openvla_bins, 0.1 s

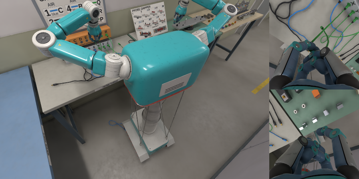R 340 -559 1067, -16 50 85, 71 66 -26, 0, tips 0 18 95, 15 0 123, 0 -16 67, -15 0 123. L -264 -334 885, -15 43 89, -51 -80 31, 0, tips 0 -18 96, 5 0 120, 0 16 67, -3 0 117. Base. Camera 1597, 1 -62 -78

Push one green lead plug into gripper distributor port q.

128 128 128 128 128 128 0 128 128 128 128 128 128 128 128 128 128 128 128 128 128 128 128 128 128 0 128 128 128 128 128 128 128 128 128 128 128 128 128 128 128
